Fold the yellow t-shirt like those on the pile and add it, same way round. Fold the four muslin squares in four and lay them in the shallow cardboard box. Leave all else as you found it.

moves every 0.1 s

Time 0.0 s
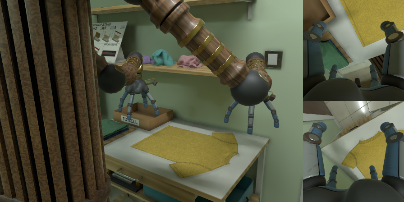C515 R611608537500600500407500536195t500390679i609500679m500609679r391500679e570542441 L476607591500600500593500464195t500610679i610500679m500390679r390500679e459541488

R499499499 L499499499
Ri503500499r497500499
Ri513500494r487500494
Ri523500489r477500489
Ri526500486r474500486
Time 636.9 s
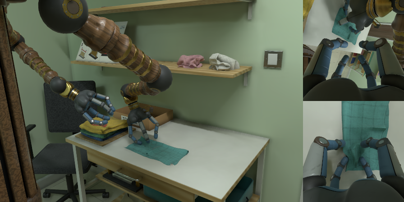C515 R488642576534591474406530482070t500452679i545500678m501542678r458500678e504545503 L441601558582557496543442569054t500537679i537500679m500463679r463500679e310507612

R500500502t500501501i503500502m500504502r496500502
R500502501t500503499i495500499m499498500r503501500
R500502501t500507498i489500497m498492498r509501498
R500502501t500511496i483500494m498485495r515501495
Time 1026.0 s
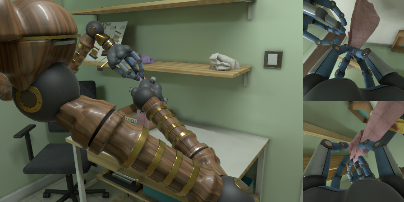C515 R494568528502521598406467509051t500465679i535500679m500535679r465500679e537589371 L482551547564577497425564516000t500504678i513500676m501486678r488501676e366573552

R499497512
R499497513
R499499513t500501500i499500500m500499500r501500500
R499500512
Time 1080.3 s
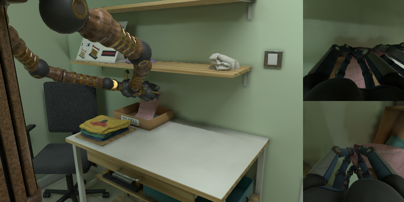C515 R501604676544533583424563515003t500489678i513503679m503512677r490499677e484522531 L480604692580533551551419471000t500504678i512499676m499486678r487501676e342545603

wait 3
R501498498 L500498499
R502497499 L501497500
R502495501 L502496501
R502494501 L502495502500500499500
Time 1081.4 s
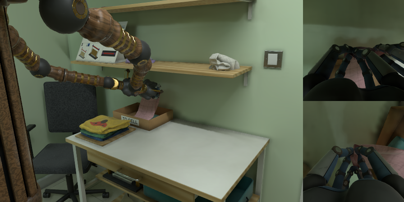C515 R503602679544533583424563515003t500489678i513503679m503512677r490499677e483522532 L482602695580532551551419471000t500504678i512499676m499486678r487501676e344544603

R501496499500500499500 L502497500
R501496499 L501498500501500499500
L500498499
hold
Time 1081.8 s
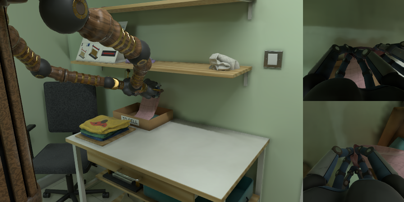C515 R503601679544533583424563515003t500489678i513503679m503512677r490499677e483521532 L482602695580531551550419470000t500504678i512499676m499486678r487501676e344544603

hold
hold
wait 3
R500498497
hold
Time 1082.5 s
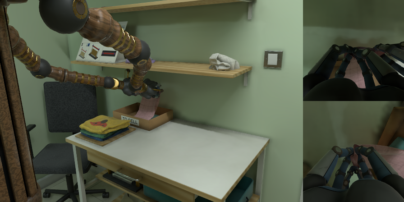C515 R503601679544533583424563515003t500489678i513503679m503512677r490499677e483521532 L482602695580531551550419470000t500504678i512499676m499486678r487501676e344545603

hold
hold
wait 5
Le507494503
hold
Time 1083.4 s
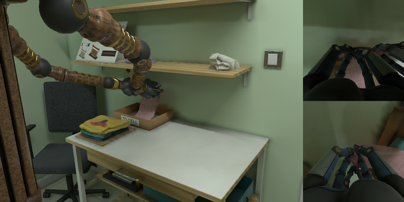C515 R503601679544533583424563515003t500489678i513503679m503512677r490499677e483521532 L482602695580531551550419470000t500504678i512499676m499486678r487501676e344544603

hold
R498501497500499501500 L499501498498499501500
R497504497499499502500 L498503497497498501500
R496508496498499503500 L497505496496497502500
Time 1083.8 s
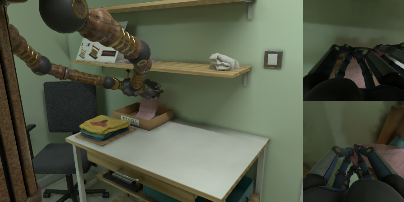C515 R502603679543535583423562514003t500489678i513503679m503512677r490499677e483521532 L482603695579533551551418474000t500504678i512499676m499486678r487501676e344541605

R494510494497499503500 L495508495494496503500
R494511493496499504500 L495509494493497504500
R495510492495499505500 L495510493493499505500
R496510491494500505500e497497503 L495510493493500505500
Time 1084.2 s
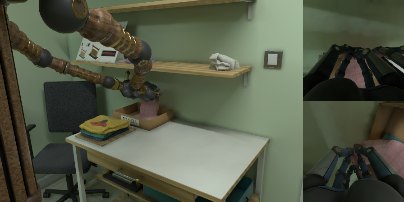C515 R500609676539543581419558509003t500489678i513503679m503512677r490499677e484522531 L479609693575543550556419484000t500504678i512499676m499486678r487501676e345531610

R496510491493500505500 L494510492494500505500
R493510492493500505500 L494510491494500506500
R494509491493500505500 L494509491494500506500
R494509490494500505500 L494509492494500505500
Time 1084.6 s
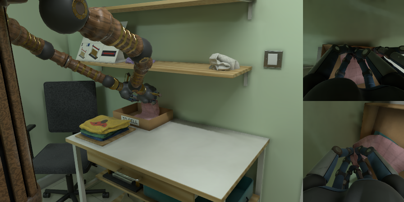C515 R497614673536554576415552503003t500489678i513503679m503512677r490499677e485519532 L476614689572552546562422491000t500504678i512499676m499486678r487501676e348521615

R495509490495500505500 L494509491494500505500
R494510490495500504500 L494509491495500505500
R494510489494500504500 L494509491495500505500
R493509489494500504500 L494509490494500505500
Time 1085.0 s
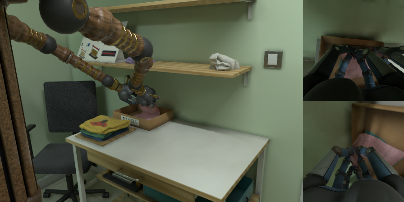C515 R495620670532562571412547499003t500489678i513502679m503512677r490498677e486519532 L474619686568560541567426498000t500504678i512499676m499486678r487501676e351513617

R494508490495500504500 L494508491495500505500
R494509490495500504500 L493509491495500505500
R494510490495500504500 L494510490495500504500
R494510490495500504500 L494509491495500504500
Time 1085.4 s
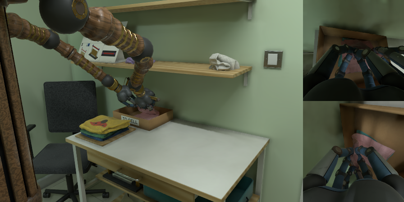C515 R492625666528569566409542496003t500489678i513502679m503512677r490498677e486519532 L471624682564567536571430503000t500504678i512499676m499486678r487501676e356507618

R494510490496500504500 L494510491495500504500
R493510490496500504500 L495509491496500504500
R494511490495500503500 L494510491496500504500
R494509490496500503500 L494509491496500504500
